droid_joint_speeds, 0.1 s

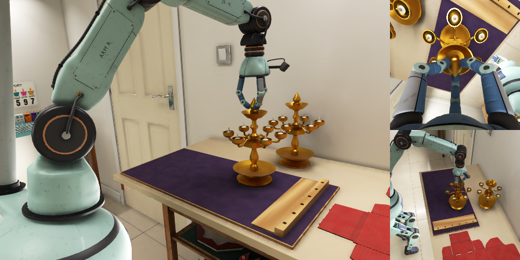R joints 24 21 79 4 72 167, 484 -206 273, 0 0 -100, -98 20 0, 21, tips 0 -18 146, 16 9 146, -16 10 146. Torso joints 245. Base. Camera -299 -571 418, 76 60 -25, 60 -79 -6

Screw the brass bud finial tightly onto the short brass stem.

[0.00, 0.00, 0.00, 0.00, 0.00, 0.00, 0.86, 0.000, 0.000, 0.000, 0.000, 0.000, 0.000, 0.000, 0.000, 0.000, 0.000, 0.000, 0.000, 0.00]
